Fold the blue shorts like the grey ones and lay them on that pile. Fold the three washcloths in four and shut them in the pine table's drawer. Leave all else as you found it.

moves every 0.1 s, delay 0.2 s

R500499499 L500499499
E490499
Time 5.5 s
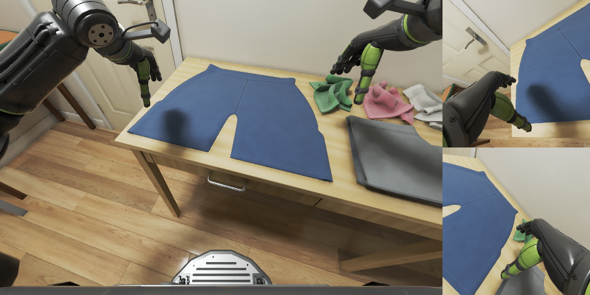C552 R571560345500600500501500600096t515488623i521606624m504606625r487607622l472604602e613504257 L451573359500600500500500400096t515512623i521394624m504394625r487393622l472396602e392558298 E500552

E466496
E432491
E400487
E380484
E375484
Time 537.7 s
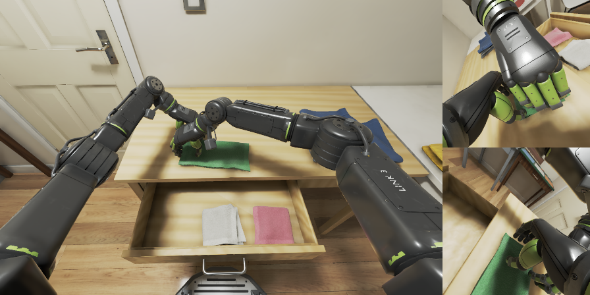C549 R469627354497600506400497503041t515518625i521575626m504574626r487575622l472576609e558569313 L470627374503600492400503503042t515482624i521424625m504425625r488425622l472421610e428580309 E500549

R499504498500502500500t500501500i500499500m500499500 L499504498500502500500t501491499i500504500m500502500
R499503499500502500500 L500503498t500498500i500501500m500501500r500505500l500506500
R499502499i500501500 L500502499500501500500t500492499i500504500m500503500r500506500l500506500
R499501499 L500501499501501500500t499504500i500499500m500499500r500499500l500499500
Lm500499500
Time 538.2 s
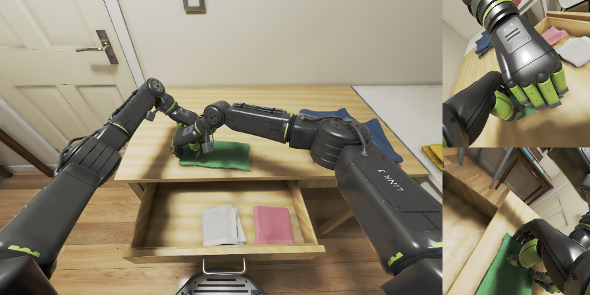C549 R468630354497600507400497506036t515521625i521573626m504573626r487574622l472575609e557570313 L469630373503600492400503507032t515475624i521428625m504428625r488430622l472428610e429580309 E500549

hold
hold
hold
R502500498500501500500 L501500497
R502502498500502501500 L502502497500501500500
R502502499 L503502497
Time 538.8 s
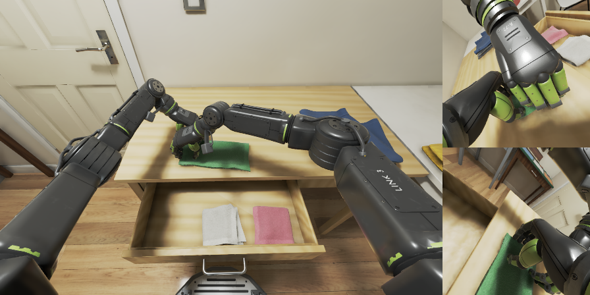C549 R468630354497600507400497506037t515521625i521573625m504573626r487574622l472575609e557570313 L469630374503600493400503507037t515479624i521427625m504427625r487426622l472424610e429580309 E500549

R501502498500502500500 L503501498500501500500
R501502498 L502502498500501500500
R501502498500501500500 L502502497500501500500
hold
hold
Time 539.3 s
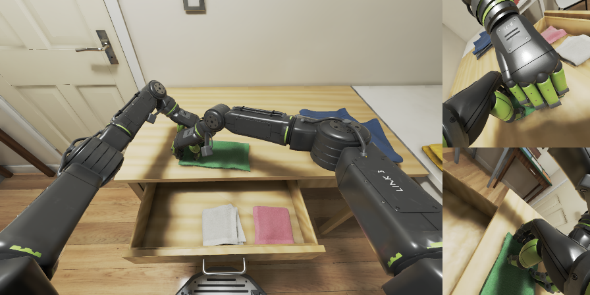C549 R468632354497600507400496509037t515521625i521573625m504573626r487574622l472575609e558571313 L470632373503600493400504509037t515479624i521427625m504427625r487426622l472424610e430581309 E500549

hold
R501500499 L501500498
R501501499 L501501498t501500500
R500502499 L501502498t501500501
R500503499
Rt500499499 L500502498t501499501
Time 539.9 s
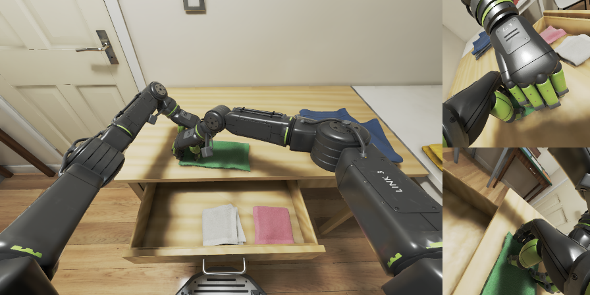C549 R468633354497600507401496510037t515521625i521573625m504573626r487574622l472575609e558571313 L470633373503600493400504509038t514480624i521427625m504427625r487426622l472424610e431581310 E500549

R501503499m500501500 L500503498
Lm500500501
L500503498t502499500
R501503499m500501500 L500504498
Rt500500501 L500504498499501500500
hold
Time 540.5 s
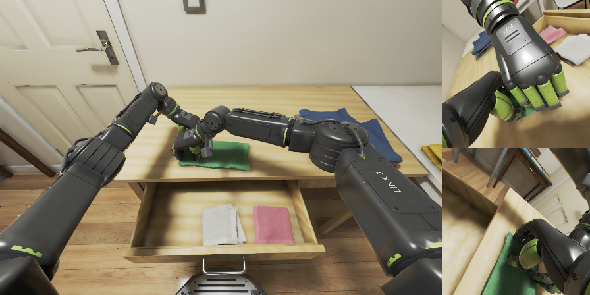C549 R468633354497600507401496510037t515521623i521573625m504573625r487574622l472575609e558572313 L470633373503600493400503509037t515479625i521427625m504427626r488426622l472424610e431581310 E500549

Rm500501500
Ri501500500 Lt501499499m500499500
Rt500504500i500495500m500495500r500495500l500494500 Lt500493500i500504501m500506500r500506500l500504500
R500503499 L501503498t500494500
Ri500495500r500495500l500495500 Li500505500r500506500l500504500
Rt501505500i500495500m500495500r500495500l500495500 L501504498t500494500i500507500m500506500r500506500l500505500
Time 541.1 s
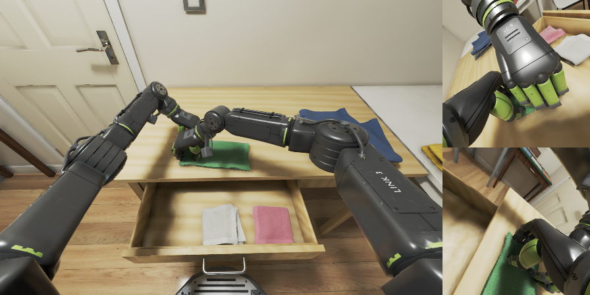C549 R468633354497600507401496510033t514522624i521570625m504569625r487570622l472571609e558572314 L470633373503600493401503510031t515477625i521430626m504431626r488431622l472427610e432580311 E500549

R500504500i500495500m500495500r500495500l500495500 Li500507500m500506500r500506500l500505500
Rt501500500i500494500m500495500r500495500l500495500 L500503498t500494500i500506500m500506500r500506500l500506500
Ri500494500m500495500r500495500l500495500 Lt500493499i500507499m500506499r500506499l500506500
Ri500494500m500495500r500495500l500495500 Lt500493499i500507499m500506499r500506499l501506500
R502503499i500493500m500495500r500495500l500495500 Lt500493500i500506500m500506500r500506500l501506500
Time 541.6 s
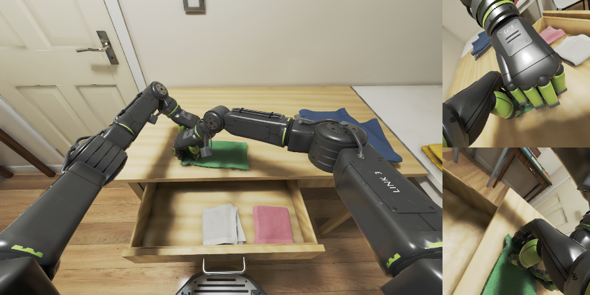C549 R468633354497600507401496510026t514523624i521564626m504564625r487563622l472564609e557572314 L470633373503600493401503510020t515473625i521437626m504438626r487439622l472435610e432580311 E500549

R502504499i500493499m500495500r500494500l500495500 Lt500494500i500506500m500505500r500505500l500506500
R502504499i500493499m500495500r500494500l500495500 Lt500499500i500507500m500506500r500505500l500506499
Ri500493499m500495500r500494500l500495500 L500504498i500508499m500507499r500505500l500506499
Rm500495500r500494500l500495500 Lt499500499i500508498m500507499r500505500l500506500
Ri500494499m500494499r500494500l500495500 Li500508498m500507499r500505500
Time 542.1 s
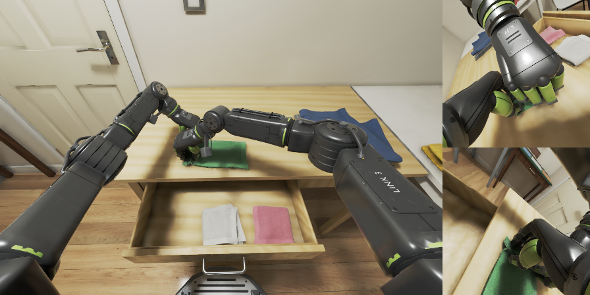C549 R468633354497600507401496510018t514523624i521555626m504556626r487555622l472556609e557572314 L471632373503600493401504510010t516469625i521445627m504444626r487447622l472444609e432580311 E500549

Ri500494499m500494499r500495500l500495500 Lm500507499l500504500
Rm500494500 Lt500489497m501503498
R502505499t501505500i500498500m500499500 Lt501474492i498511495m501506496
Rt502519497i499492497m501496498 Lt503462484i498518491m501509494
Rt504533490i498485493m501492495 Lt504462482i498520490m501510495
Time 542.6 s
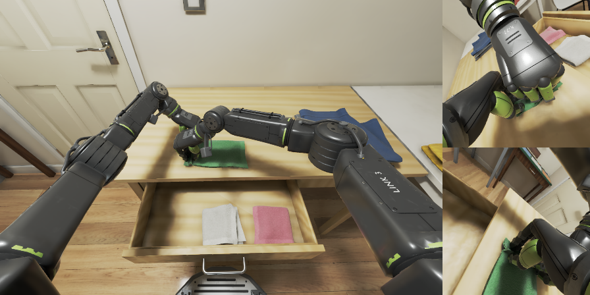C549 R468633354497600507401496510012t514523624i521549625m504550626r487547622l472549609e557572314 L471633373503600493401504510005t516469625i521450625m504449626r487453622l472451609e432580311 E500549

R502504499500500500500t506540484i498481490m501489494
Rt506536484i497483491m501490495 Lt504464482m501510495
R500504499 L500504499i498522489m500511495
R499504499t506535484m501490495 L501504498t504464482
Rt506536484 Lt504463482
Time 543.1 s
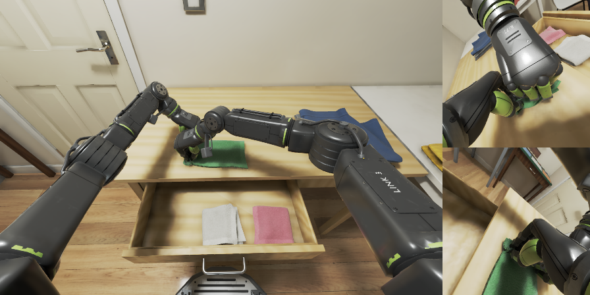C549 R468633354497600508401496510000t513532623i521546624m503546624r487547622l472549609e557572314 L471633373503600492401504510001t516465624i521449626m504450625r487453622l472451609e432580311 E500549

R499503499 L501503499i498523489
R499504498
R499504498 L502504499m503510495
Lt504462481
R499504498 L502503499
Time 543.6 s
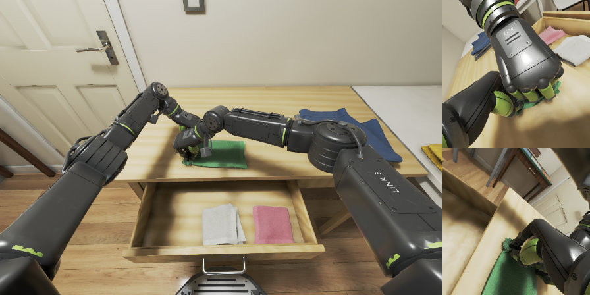C549 R468633355497600508401496510000t514533624i522546624m506547625r487547622l472549609e557572314 L471633373503600492401503510000t516466624i521450626m502452625r487453622l472451609e432580311 E500549

R498504498
hold
L502503498
R499503497
hold
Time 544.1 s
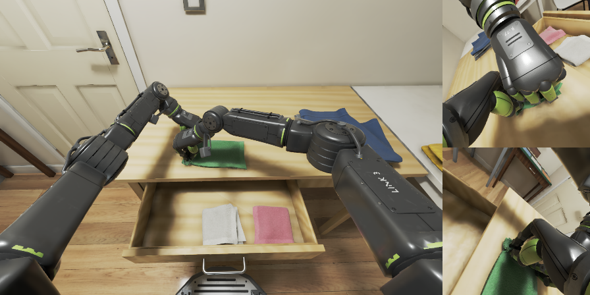C549 R467633355497600508401496510000t514533624i522546624m506547625r487547622l472549609e556572314 L471633373503600492401503510000t516466624i521450626m502452625r487453622l472451609e433580311 E500549

R499504498
L501504499
hold
hold
R501494498 L502493498
R503484497 L504483498
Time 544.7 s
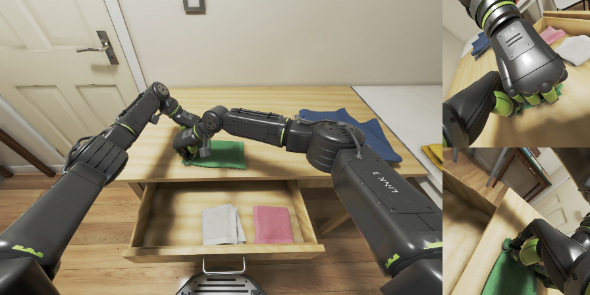C549 R467633355497600508401496510000t514533624i522546624m506547625r487547622l472549609e556572314 L472633373503600492401503510000t516466624i521450626m502452625r487453622l472451609e433580311 E500549

R505474498 L506474498
R507468498 L508468498
R509467497 L508467497
R510469497e510481502 L509467497
R510469497 L509469497500499500500
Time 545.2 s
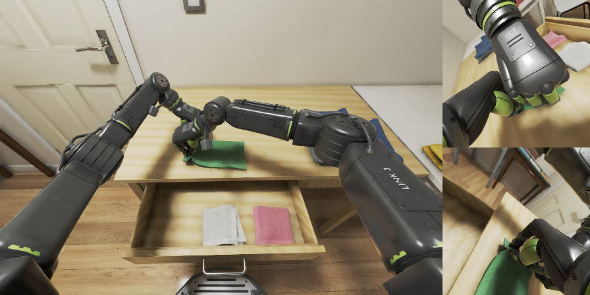C549 R469624354497600508401496510000t514534624i522546624m507547625r487547622l472549609e560567314 L474623372503600492401503510000t516465624i521450626m502452625r487453622l472451609e430579310 E500549

R510469498500499500500 L511469497
R511469497 L511469496500499500500
R513469496500499500500 L513468496500499500500
R514469495 L513469495500499500500
R514470495500499500500 L513470495500498500500
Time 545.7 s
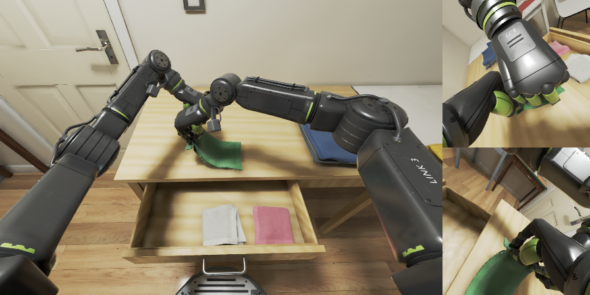C549 R475606353497600508400496509000t514534624i522546624m507547625r487547622l472549609e568556314 L480605371503600493400503508000t516465624i521450626m502452625r487453622l472451609e431572312 E500549

R512472494500498500500 L511472494
R509473493e507484498 L508473492500499500500
R508473490499499498500e506483498 L506473489500499499500e495490501
R506473484499498497500e504484498 L505473485500498497500e491495500
R504474478500498497500 L503474479500498496500t504462481
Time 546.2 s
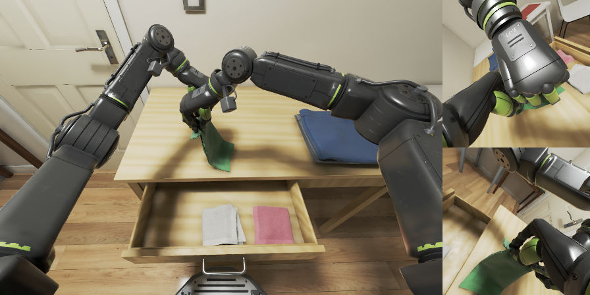C549 R481590350497600508400496507000t514534624i522546624m507547625r487547622l472549609e573548312 L485589368503600493400503506000t516465624i521450626m502452625r487453622l472451609e430567313 E500549

R504477474500498497500 L503477473499499496500
R503482472500498497500 L502482471499499497500
R502489471499499496500 L501488471499498497500m503510495
R500495470499499496500 L499495470500498497500
R499499468500499497500e503490497 L498499468500499497500
